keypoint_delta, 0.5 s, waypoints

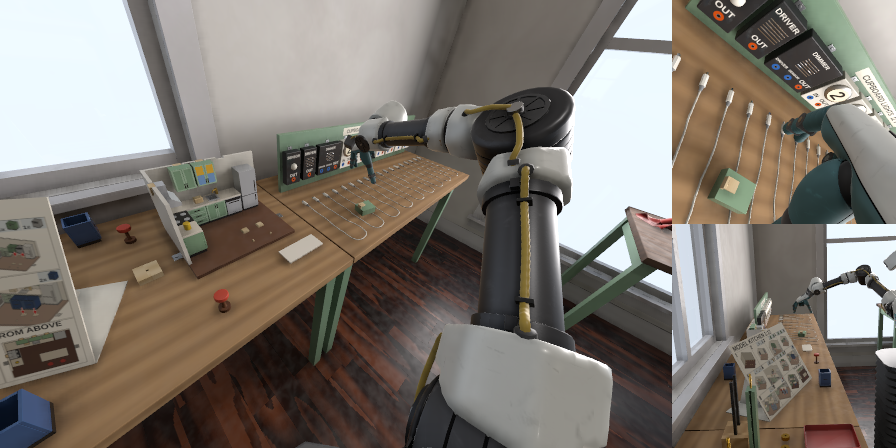R 129 307 700, 25 96 15, -48 -2 88, 96, tips 15 -13 123, 23 106 124, 6 107 125, -10 40 66, -21 39 60. Base. Head -45 30. Camera 503, 8 61 79, 99 -12 0

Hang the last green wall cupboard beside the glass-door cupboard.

R497499498501499501501500501t500500499i500500500m500500500r500500500l500500500 B497482517
